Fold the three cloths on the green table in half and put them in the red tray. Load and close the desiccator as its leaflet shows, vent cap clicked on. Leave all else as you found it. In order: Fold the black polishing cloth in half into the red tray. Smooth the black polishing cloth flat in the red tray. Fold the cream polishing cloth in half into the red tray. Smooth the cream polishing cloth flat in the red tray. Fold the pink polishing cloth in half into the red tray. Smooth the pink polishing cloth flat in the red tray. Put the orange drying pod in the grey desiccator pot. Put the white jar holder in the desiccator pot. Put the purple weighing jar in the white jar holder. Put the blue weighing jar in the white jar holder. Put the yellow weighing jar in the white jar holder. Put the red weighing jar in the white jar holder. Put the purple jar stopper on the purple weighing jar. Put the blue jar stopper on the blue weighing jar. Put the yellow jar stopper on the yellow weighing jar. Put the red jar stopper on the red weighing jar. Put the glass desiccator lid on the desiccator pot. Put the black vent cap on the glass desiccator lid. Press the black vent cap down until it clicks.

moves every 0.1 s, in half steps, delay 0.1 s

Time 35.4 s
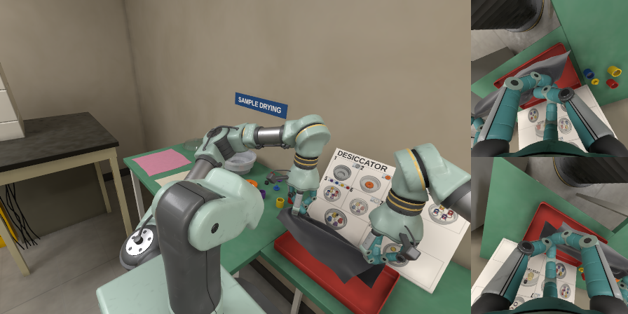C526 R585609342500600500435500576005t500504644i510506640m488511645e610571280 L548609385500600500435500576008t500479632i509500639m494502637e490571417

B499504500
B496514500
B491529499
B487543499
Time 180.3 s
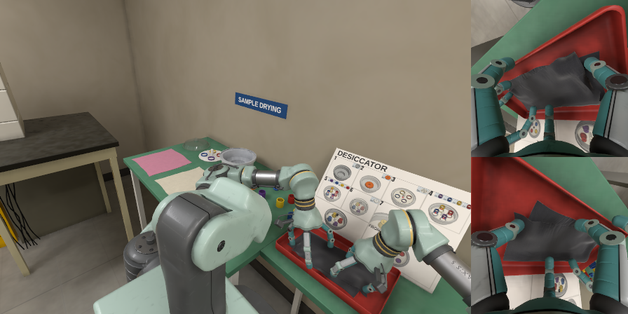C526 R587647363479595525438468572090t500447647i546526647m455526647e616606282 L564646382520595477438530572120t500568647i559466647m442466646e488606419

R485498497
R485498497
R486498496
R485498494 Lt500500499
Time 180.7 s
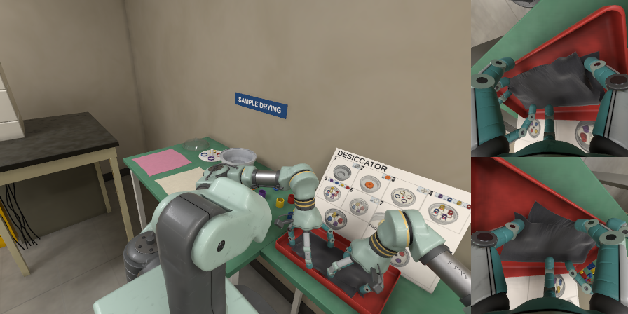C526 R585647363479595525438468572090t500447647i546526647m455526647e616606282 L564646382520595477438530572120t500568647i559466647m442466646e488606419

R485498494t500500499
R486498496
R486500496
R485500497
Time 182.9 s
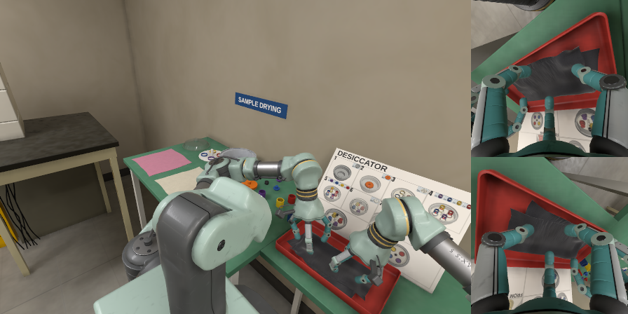C526 R582637359482596521437473573057t500463647i531518646m468518646e615599283 L563636382517597480437526573070t500547647i535480647m464479646e489599419

R519478455482500485500 L485480494517500514500t500496499i491505498m508505498
R519478455484500484500 L485480494517500514500t500496500i498501500m501501500
R518480458482500485500 L484480493515500515500t500494499i496502499m504502499
R518480458483500486500 L485482494517500514500t500498500i503498501m498498501
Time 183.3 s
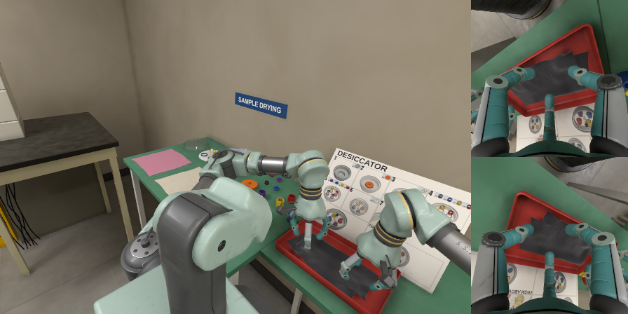C526 R586634351491599511436486575059t500463647i532519646m467519646e615591281 L560633382509599490435513575058t500541646i530482646m469482646e492592417

R519480457483500486500 L484482495517500514500t500498501
R519480455484500484500 L484482495517500514500t500499501
R519480455484500484500 L483480494515500515500
R518480458483500486500 L484482495515500515500m499500500
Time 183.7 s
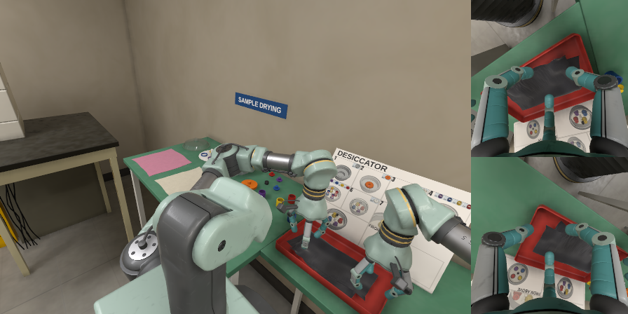C526 R589631343500600500435500576059t500463647i532519646m467519646e615583279 L557631382500600500435500576059t500538647i532481647m468481646e495584414

R516482463484500488500 L486482496514500513500
R513486470487500489500 L489486497512500509500
R509490479 L492490498508500507500
R504492486495500496500 L494494497505500504500
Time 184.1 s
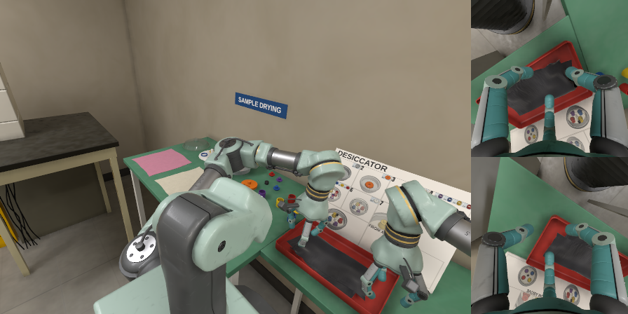C526 R593628337507599491435511575059t500463647i532519646m467519646e614577277 L555628382493599508435489575060t500538647i533481647m467481646e498578411

R502496492496500497500 L496496497502500503500
hold
hold
hold
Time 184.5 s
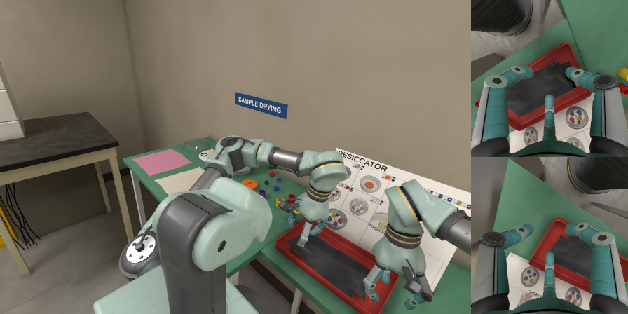C526 R593628336509599489436514575059t500463647i532519646m467519646e613575277 L554628382491599510435487575060t500538647i533481647m467481646e499577411

R496498500503500501500t500496500i504502500m496502500 L499498498499500498500t500504500i503498500m497498500
R493498504504500503500t500489500i509505500m491505500 L499498498498500497500t500512500i511494500m489494500
R490500510507500505500t500490500 L501502497495500496500t500520500i517490500m483490500
R485504515509500509500 L503504498492500493500i515492500
R480506522514500513500 L508508498488500491500
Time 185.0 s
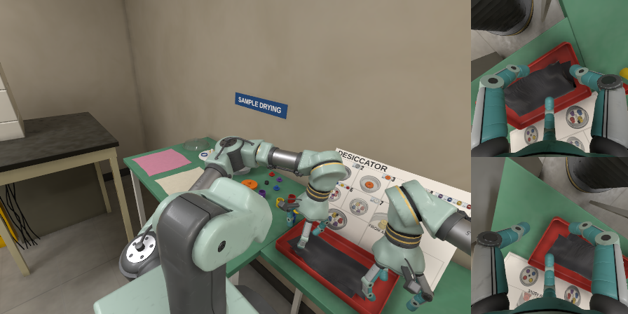C526 R593628337508599491435512575075t500454647i539522646m461522646e613576277 L555628381493599509435489575080t500549647i541476647m459476647e498577411

R477508529518500515500 L510508497486500487500
R476510532521500518500 L510510497485500485500
R475510533521500518500 L510510497484500484500
R474510531521500518500 L510510497484500484500
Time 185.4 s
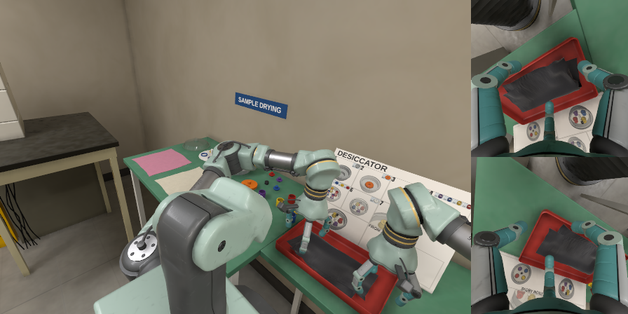C526 R589630342499600501435499576079t500452647i541524646m459524646e615582277 L557630381499600501435499576099t500558647i550471647m450471646e496583414

R475510533520500519500 L510510497482500485500
R475510533520500519500 L510510497483502486500
R475510533521500518500 L510510497483502486500
R475510533520500516500 L510510497485500485500
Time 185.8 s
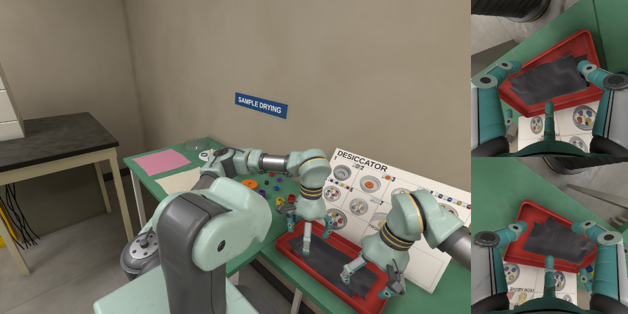C526 R584632348488598514436482575079t500452647i541524646m459524646e617591277 L559632380508599490436513575100t500558647i550471647m450471646e493590416

R474510531520500516500 L509512495484500484500
R475512530520500519500 L507512496484500484500
R477514529520500519500 L507512496485500485500
R481516524518500515500 L508514498486500487500
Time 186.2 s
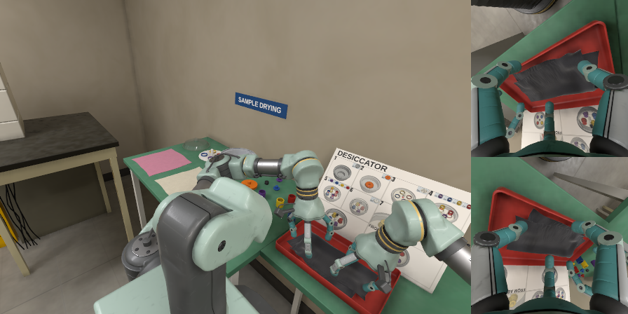C526 R580634355478594526439466571079t500452647i541524646m459524646e617599277 L561634380517596480438526574100t500558647i550471647m450471646e489597419

R485518518515500510500 L508516498488500491500
R488522511510500506500 L505522497
R492526507 L504526495
R495528503 L503530496
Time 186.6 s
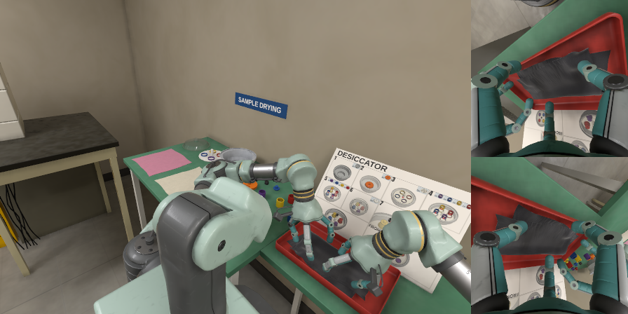C526 R577637359471589534442455568079t500452647i541524646m459524646e617608277 L563637379523593473440536571100t500558647i550471647m450471646e487604420

R497528499 L501530497
R499526498 L499526498
R499520498 L497520499
R499512498 L499512498
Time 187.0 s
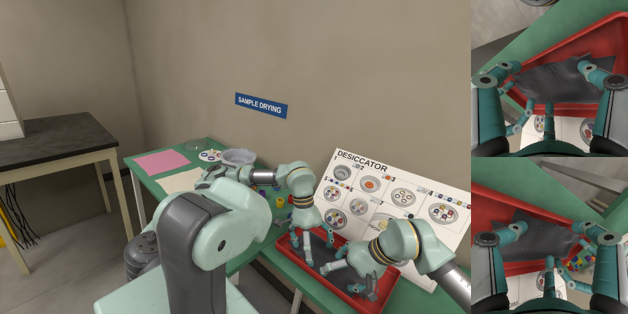C526 R577643360471589535442454567079t500452647i541524646m459524646e617612277 L563643379523593473440536571100t500558647i550471647m450471646e487607420

R499508498 L499506498
hold
hold
hold
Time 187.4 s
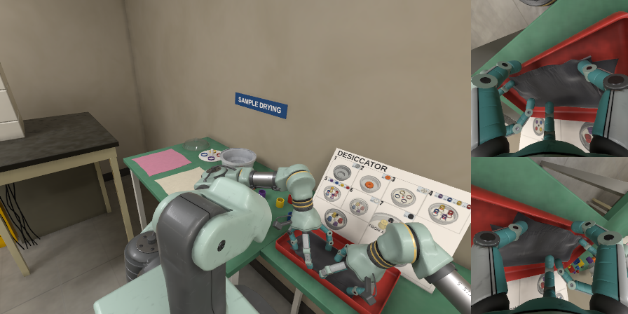C526 R577645360471589535442454567079t500452647i541524646m459524646e617613276 L563645379523593473440536571100t500558647i550471647m450471646e486608420

hold
R497498499 L499498498
R497500499 L499500498
hold
R497502499
R497502499
R497502499 L498498497
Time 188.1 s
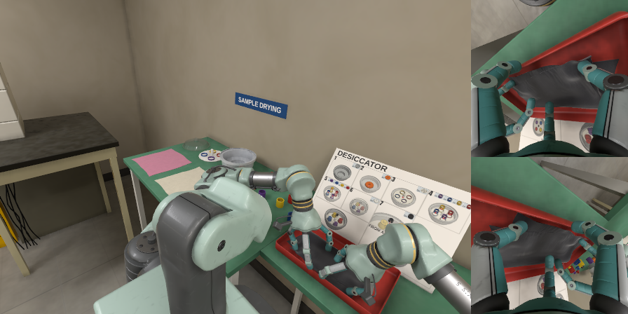C526 R576646360471589535442454567079t500452647i541524646m459524646e617613276 L563645379523593473440536571100t500558647i550471647m450471646e486609420

R497502499
R498502501
L499500498
Rt500498500
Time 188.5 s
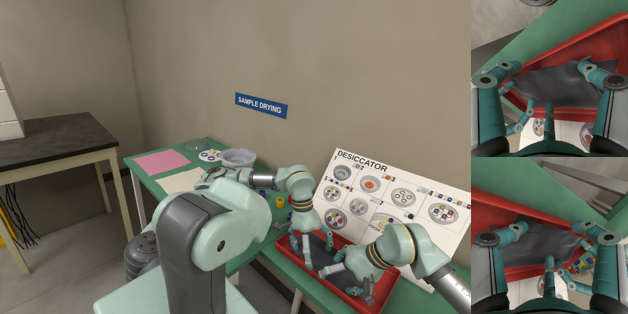C526 R576646360471589535442455567079t500453646i541524646m459524646e617613277 L563645379523593473440536571100t500558647i550471647m450471646e486609420

hold
Rt500497500 L499498498
hold
Lt500500499
hold
R497502499t500497501 L501500497
Rt500496501
R499502498
R500502496 L497498499t500500501
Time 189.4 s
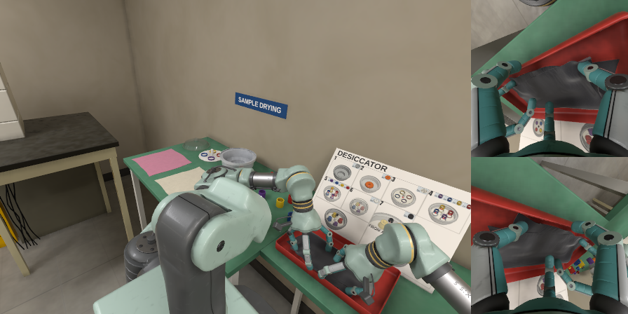C526 R576646360471589535442455568079t500453646i541524646m459524646e617613277 L563646379523593473440536571100t500558646i550471647m450471646e487609419

R503502494 L495500503
R504502491
R506504490 L495502503
R506506490t500495500 L495502503t500502500
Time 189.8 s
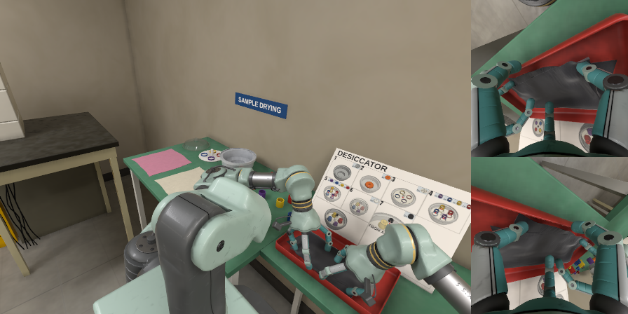C526 R577646360471589535442455567079t500454647i541524646m459524646e617613276 L563646379523593473440536571098t500556647i550471647m450471646e486609420

R507506492t500494500 L493502504t500503500
R505504493t500493501 L494502506
R505504493t500492501 L494502506t500504500
R504506491t500491501 L494504506t500505500
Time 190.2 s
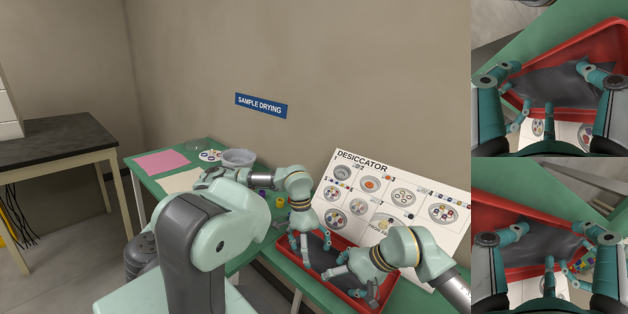C526 R578646358471589535442455567078t500455646i541524646m459524646e618614275 L562646380523594473440535571098t500556647i550471647m450471646e485609420

R506506490t500490501 L493504504
R506506490t500489501 L493504504t500506500
R508508489t500488501 L493502504t500507500
R508508489t500487501 L494504506
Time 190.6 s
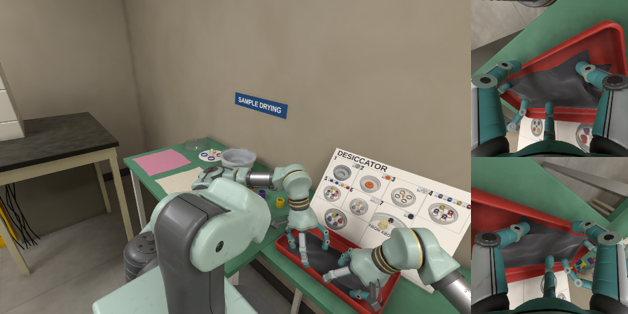C526 R579646357471589535441455567077t500456646i541524646m459524646e618614274 L561646381523594473440535572097t500555647i550471647m450471646e484609420

R508508489t500486501 Lt500508499
Rt500484501 L497504502t500508499
Rt500483501 Lt500509499
Rt500482501
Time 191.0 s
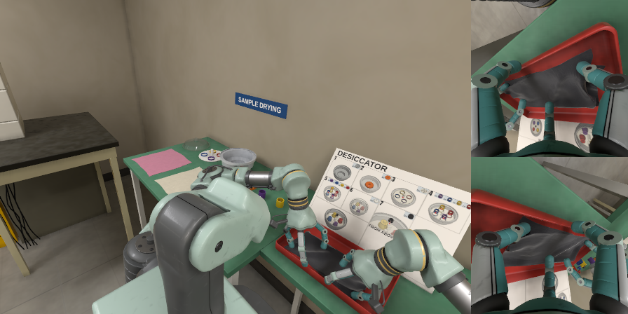C526 R580646357471589535441454567076t500457646i541524646m459524646e618614272 L560646382523594473440535571098t500556646i550471647m450471646e483609420

Rt500481500 Lt500509500
Rt500480500
Rt500480500
R502508495t500480500
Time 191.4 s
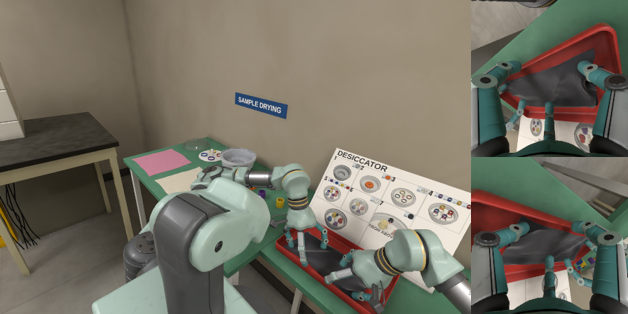C526 R580646357471589535441454567078t500455646i541524646m459524646e618614272 L560646382523594473440535572100t500558646i550471647m450471646e483609420

Rt500480500
Rt500480500
hold
R502508495 L500504500
R502506495 L500502500
R502502495 L500496500
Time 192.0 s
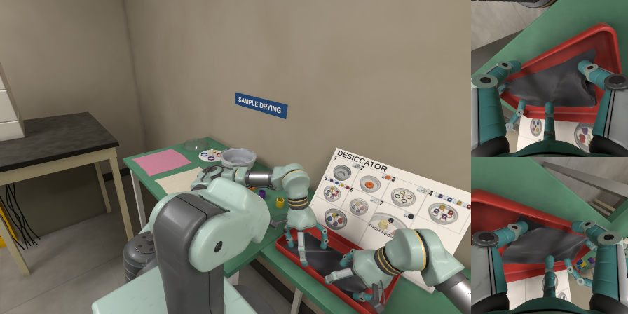C526 R580646356471589535441455567079t500453646i541524646m459524646e618614272 L560646382523594473440535572100t500559647i550471647m450471646e483609420

R502496495 L497490499
R502486495t500484500 L497480499t500505500
R502478495t500489500 L497470499t500502500
R502472492497500499500t500495501 L496464497503500501500t500496500
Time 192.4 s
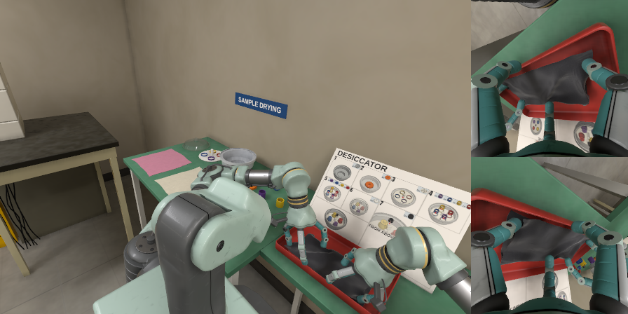C526 R580644356471589535442455568088t500440646i541524646m459524646e618613272 L560644382523594473439535571104t500565647i550471647m450471646e483608421

R502468487492500493500t500506501 L494466497507500505500t500494500
R505466484486500487500t500513500 L491468496512500509500t500494500
R505468481480500484500t500513500 L490470499517500514500
R510468481479500482500 L488472500518500515500
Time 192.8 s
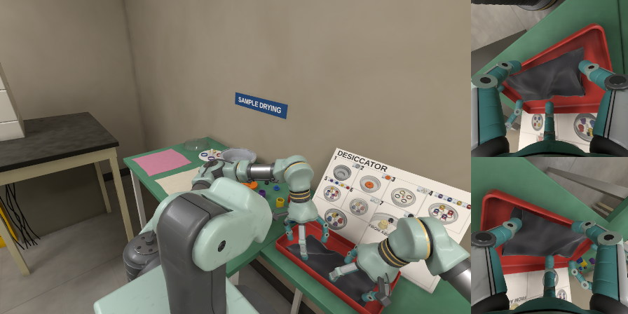C526 R581639354475592529440462570084t500446647i541524646m459524646e619607273 L559639382520595477438530573100t500559647i550471647m450471646e484603420

R511470478478500480500t500504500 L487472498519500517500
R512470477478500480500 L487472498519498517500
R511470475478500480500 L487470498519498517500
R511470475478500480500 L487470498519498517500
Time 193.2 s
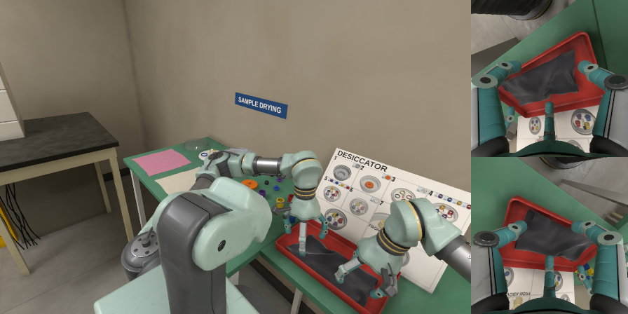C526 R583635350486598516436479574080t500451647i541524646m459524646e617595277 L557634383510599489436515575100t500558647i550471647m450471646e489594418

R510472476478500480500 L487472498518500515500
R511472478475500480500 L487472498518500515500
R511472478475500480500 L487472498519500517500
R509472479479500482500 L488474500518500515500
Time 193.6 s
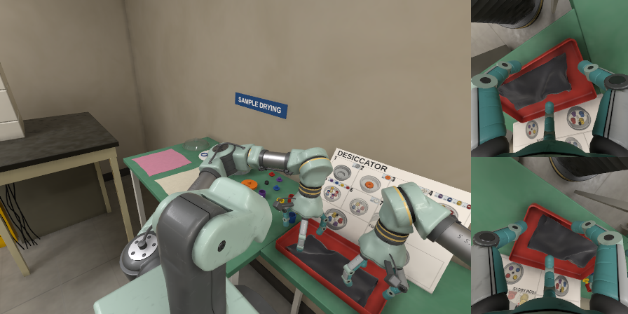C526 R586630346498600501435498576080t500452647i541524646m459524646e614584280 L555629383500600500435500576100t500558647i550471647m450471646e493585416

R508476482482500485500 L490478499515500515500
R506482485487500489500 L492482498512500509500
R503488489491500491500 L494488497508500507500
L495492498
